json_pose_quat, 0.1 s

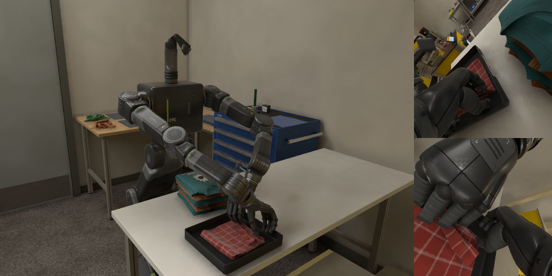R 639 -6 837, 24 0 -97, 0 100 0, 25, tips 15 27 124, 21 67 125, 4 65 124, -12 68 121, -28 69 109. L 516 -9 835, 9 0 -100, 0 100 0, 23, tips 15 -28 124, 21 -65 125, 4 -66 126, -13 -67 122, -28 -68 109. Base. Camera 1307 -753 1482, -77 57 -29, 59 81 2
{"right": {"position": [0.639, -0.006, 0.837], "rotation": [0.122, -0.002, 0.992, 0.000], "gripper": 0.025, "thumb": [0.015, 0.027, 0.124], "index": [0.021, 0.067, 0.125], "middle": [0.004, 0.065, 0.124], "ring": [-0.012, 0.068, 0.121], "little": [-0.028, 0.069, 0.109]}, "left": {"position": [0.516, -0.009, 0.835], "rotation": [0.045, 0.000, 0.999, 0.000], "gripper": 0.023, "thumb": [0.015, -0.028, 0.124], "index": [0.021, -0.065, 0.125], "middle": [0.004, -0.066, 0.126], "ring": [-0.013, -0.067, 0.122], "little": [-0.028, -0.068, 0.109]}, "base": [0.000, 0.000, 0.000]}

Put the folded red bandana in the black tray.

{"right": {"position": [0.639, 0.000, 0.848], "rotation": [0.121, -0.003, 0.993, 0.000], "gripper": 0.026, "thumb": [0.015, 0.026, 0.125], "middle": [0.004, 0.068, 0.125], "little": [-0.028, 0.070, 0.109]}, "left": {"position": [0.516, -0.002, 0.844], "rotation": [0.044, 0.000, 0.999, 0.000], "thumb": [0.015, -0.027, 0.124], "middle": [0.004, -0.066, 0.125], "ring": [-0.012, -0.066, 0.122]}}
